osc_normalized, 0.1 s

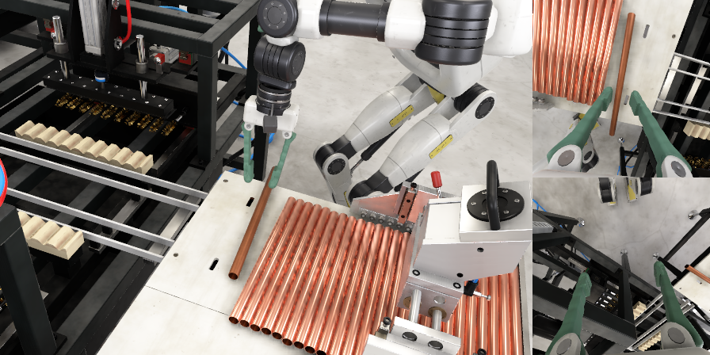R 428 -69 974, 0 0 -100, 0 100 0, 124. L 646 324 866, 12 12 -99, 77 -64 2, 35. Camera 1051 1062 1526, -39 -69 -62, -90 43 8

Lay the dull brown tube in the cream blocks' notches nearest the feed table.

[0.003, -0.003, -0.060, 0.000, 0.000, 0.000, -1.00, 0.000, 0.007, -0.050, 0.000, 0.000, 0.000, 0.44]
